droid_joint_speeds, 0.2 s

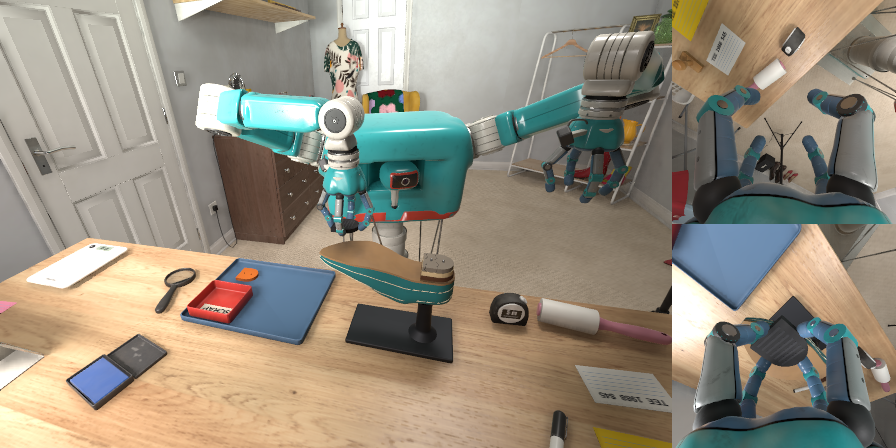R joints 114 58 -85 105 115 -86 -4, 430 -155 238, 1 0 -100, 28 96 0, 47, tips 0 -30 122, 28 0 122, 0 31 123, -29 0 123. L joints 114 70 -82 94 -64 100 -57, 463 275 311, 0 1 -100, -28 -96 0, 70, tips 0 41 123, 42 0 123, 0 -42 123, -42 0 123. Torso joints 330. Base. Camera 1024 -154 543, -89 -3 -46, -1 100 -5

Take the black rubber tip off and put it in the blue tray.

[-0.10, 0.73, 0.08, 0.65, 0.00, -0.04, -0.08, 0.74, 0.000, 0.000, 0.000, 0.004, 0.005, 0.005, -0.005, -0.004, -0.001, -0.001, 0.005, -0.001, 0.00, 0.00, 0.00, 0.01, 0.00, -0.01, 0.01, 0.45, 0.000, 0.000, 0.000, 0.000, 0.000, 0.000, 0.000, 0.000, 0.000, 0.000, 0.000, 0.000, 0.001, 0.000, 0.000, 0.00]
